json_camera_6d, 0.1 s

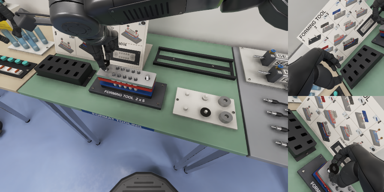R -127 -109 421, 0 58 82, -7 -81 58, 24, tips 15 26 124, 23 65 125, 6 66 125, -10 43 56, -22 42 51. L -392 -177 387, 4 52 85, -53 73 -43, 18, tips 15 -30 125, 24 -63 126, 6 -63 125, -10 -40 66, -21 -39 60. Camera 395, 0 -58 -82
{"right": {"position": [-0.127, -0.109, 0.421], "rotation": [-0.998, 0.056, -0.041, -0.070, -0.813, 0.578], "gripper": 0.024, "thumb": [0.015, 0.026, 0.124], "index": [0.023, 0.065, 0.125], "middle": [0.006, 0.066, 0.125], "ring": [-0.010, 0.043, 0.056], "little": [-0.022, 0.042, 0.051]}, "left": {"position": [-0.392, -0.177, 0.387], "rotation": [0.848, 0.435, -0.302, -0.528, 0.734, -0.427], "gripper": 0.018, "thumb": [0.015, -0.030, 0.125], "index": [0.024, -0.063, 0.126], "middle": [0.006, -0.063, 0.125], "ring": [-0.010, -0.040, 0.066], "little": [-0.021, -0.039, 0.060]}}

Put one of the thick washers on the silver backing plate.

{"right": {"position": [-0.128, -0.102, 0.427], "rotation": [-0.998, 0.056, -0.042, -0.070, -0.813, 0.578], "gripper": 0.010, "thumb": [0.016, 0.038, 0.121], "index": [0.022, 0.058, 0.123], "middle": [0.006, 0.060, 0.123], "ring": [-0.011, 0.043, 0.055], "little": [-0.022, 0.042, 0.050]}, "left": {"position": [-0.392, -0.177, 0.387], "rotation": [0.849, 0.435, -0.302, -0.528, 0.734, -0.427], "gripper": 0.018, "thumb": [0.015, -0.030, 0.124], "index": [0.024, -0.063, 0.126], "middle": [0.007, -0.064, 0.125], "ring": [-0.010, -0.040, 0.066], "little": [-0.021, -0.039, 0.060]}}
